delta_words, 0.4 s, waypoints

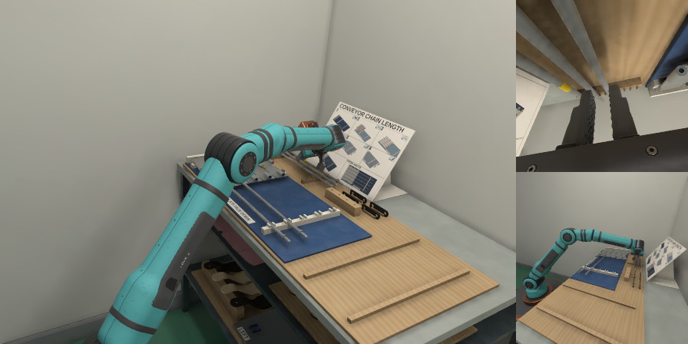R 223 638 1619, -38 64 66, -86 0 -50, 17. Camera 705, 3 40 91, 100 -7 0

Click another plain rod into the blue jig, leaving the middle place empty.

R left 1 down 29 near 1
